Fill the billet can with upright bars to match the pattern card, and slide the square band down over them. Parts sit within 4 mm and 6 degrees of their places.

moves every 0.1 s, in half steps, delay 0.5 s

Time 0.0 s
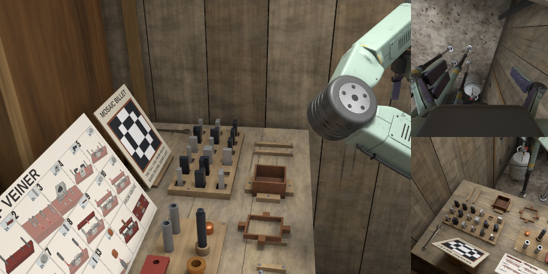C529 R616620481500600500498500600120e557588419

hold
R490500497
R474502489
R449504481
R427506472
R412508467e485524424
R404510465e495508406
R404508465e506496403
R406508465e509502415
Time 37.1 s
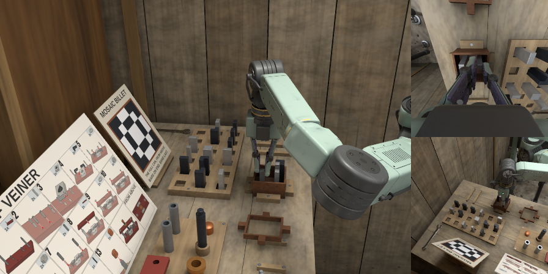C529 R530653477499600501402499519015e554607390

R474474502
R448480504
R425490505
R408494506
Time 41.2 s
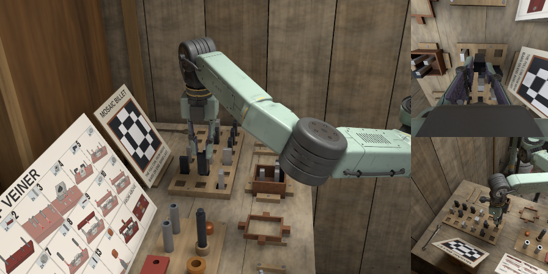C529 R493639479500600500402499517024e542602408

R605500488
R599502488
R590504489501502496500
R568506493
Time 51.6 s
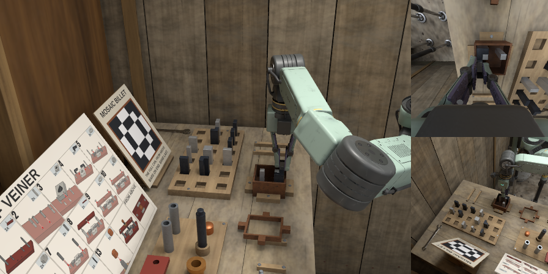C529 R543652479500600500402500519011e556603390

R500500500500500500507
hold
hold
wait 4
R500492500
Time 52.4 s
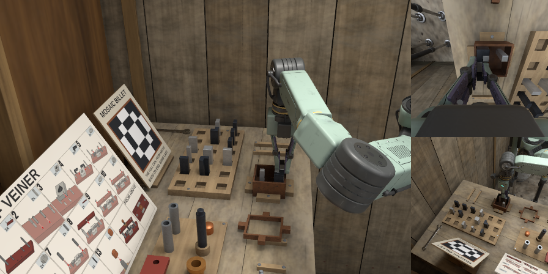C529 R543653479500600500402500519011e555604390

R500480500
R489476513500500500518
R472478535
R453484560
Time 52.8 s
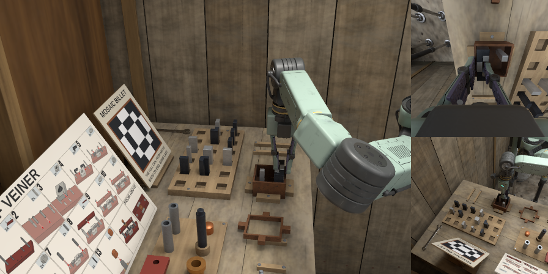C529 R543653479500600500402500519019e555604390

R440490579
R435494588
R433498590
R430500591
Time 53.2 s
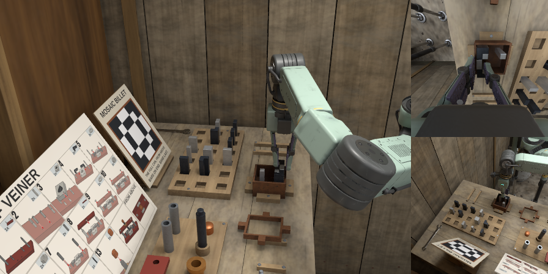C529 R542650480500600501402500519019e555602391

R431500589
R430500591
R430500591
R433500590
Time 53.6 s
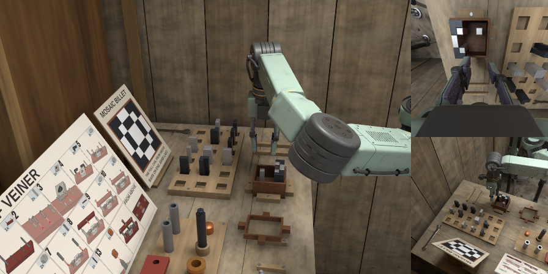C529 R531648495501600500402501519036e545598407

R435502588
R447506573
R459510554
R473512531
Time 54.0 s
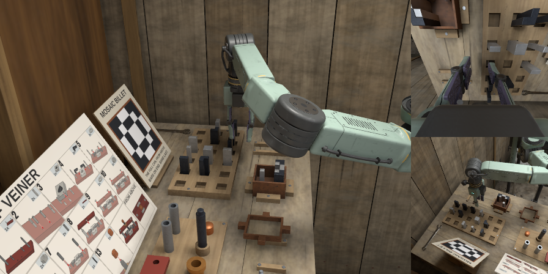C529 R517648514501600500402501519036e536598427

R486512517
R494508506
R497504501
hold
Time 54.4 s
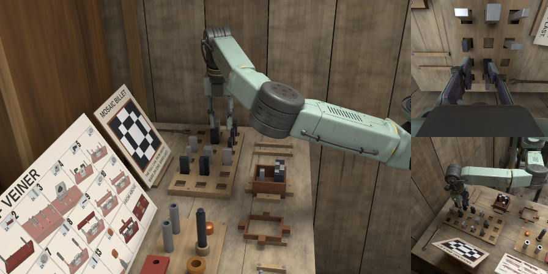C529 R504648532501600500402501519036e532600447

hold
hold
hold
R500510500500498500500
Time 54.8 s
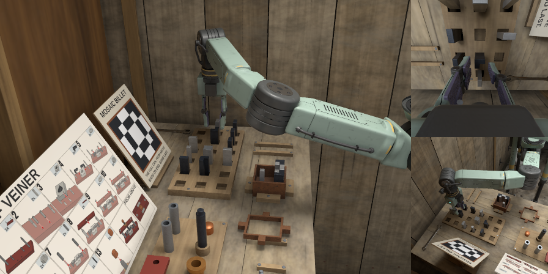C529 R501650537500600500402500519036e531601453

R500520500500498500495
R500520500
R500512500
hold
hold
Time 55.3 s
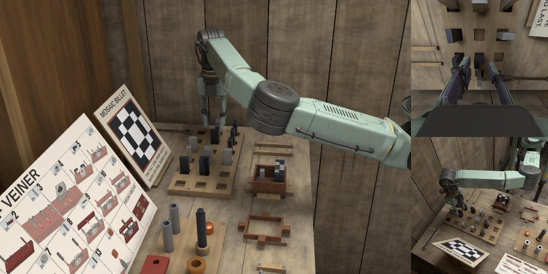C529 R500650537500600500402500519036e531601452

R500500500500500500468
hold
hold
hold
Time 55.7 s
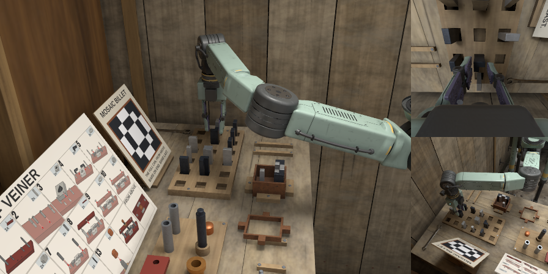C529 R501654537500600500402500518031e531603452

hold
hold
R500498500
R500486500
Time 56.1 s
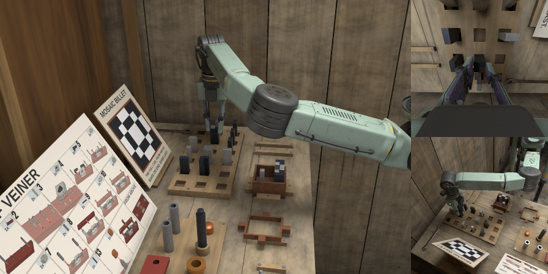C529 R501654537500600500402500518024e531603452

R500470500500502500500
R501452498500512500500
R503442497500522500500
R506440489500532500500
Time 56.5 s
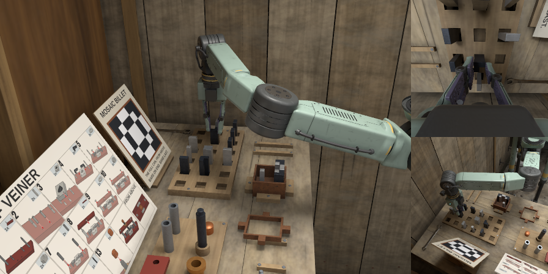C529 R501654537500600500402500518024e531603452

R511444480499536502500
R516456465498536499500
R522468452498538499500
R526482447500538500500
